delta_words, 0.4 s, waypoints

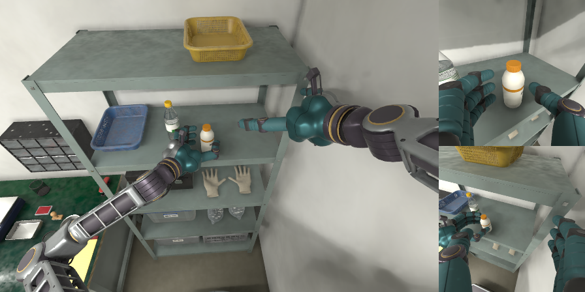R 188 418 546, -30 50 81, 92 -7 38, 202, tips 0 -119 232, 37 116 235, 0 116 235, -37 116 235. L -71 662 666, 41 29 87, 91 0 -42, 89, tips 0 60 232, 37 -57 234, 0 -57 235, -37 -57 235. Camera 2125, 0 72 69, 100 0 0

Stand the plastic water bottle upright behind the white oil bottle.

R near 1 tipaway 0 L left 59 up 40 near 38 tipnear 3 ccw 2 tipleft 2 open 21t500510500i500489500m500490500r500490500
